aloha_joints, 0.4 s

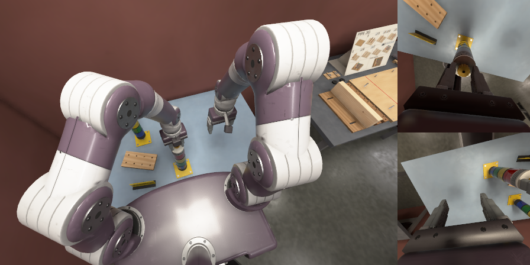R joints 5 0 31 121 0 28 -5, 330 -215 392, 0 0 -100, 0 100 0, 76. L joints -38 17 34 102 0 27 -137, 332 -23 336, -1 0 -100, 10 -100 0, 37. Torso joints 877. Base. Camera 5 -21 995, 47 -15 -87, -30 -95 0
[-0.659, 0.292, 0.598, 1.780, 0.008, 0.474, -2.390, 0.39, 0.093, -0.001, 0.533, 2.117, -0.005, 0.488, -0.086, 0.80, 0.877, 0.000, 0.000, 0.000]

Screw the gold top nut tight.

[-0.657, 0.287, 0.597, 1.787, 0.014, 0.469, -1.485, 0.39, 0.093, -0.001, 0.533, 2.116, -0.004, 0.488, -0.086, 0.80, 0.877, 0.000, 0.000, 0.000]
